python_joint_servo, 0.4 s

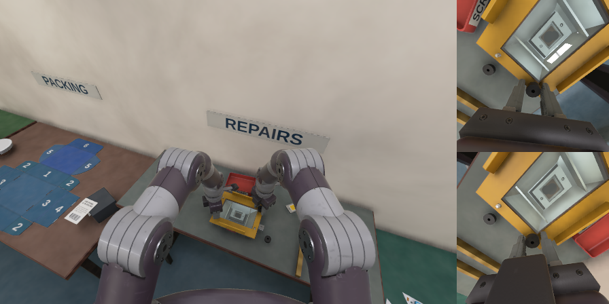R joints -8 47 30 74 -1 29 -120, 502 -125 1051, 1 0 -100, 78 62 0, 33. L joints -16 45 32 75 -1 27 121, 480 70 1050, 1 0 -100, -97 -25 -1, 33. Torso joints 959. Base. Camera 27 2 1839, 72 2 -69, 3 -100 0
right.servo_j([-0.147, 0.815, 0.523, 1.286, -0.009, 0.508, -2.087])
right.gripper.move(0.033)
left.servo_j([-0.280, 0.780, 0.559, 1.316, -0.015, 0.472, 2.112])
left.gripper.move(0.033)
torso.move(0.959)
base.move(0.000, 0.000, 0.000)

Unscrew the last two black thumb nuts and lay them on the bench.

right.servo_j([-0.147, 0.816, 0.524, 1.282, -0.006, 0.510, -1.127])
left.servo_j([-0.279, 0.784, 0.555, 1.314, -0.008, 0.477, 1.150])
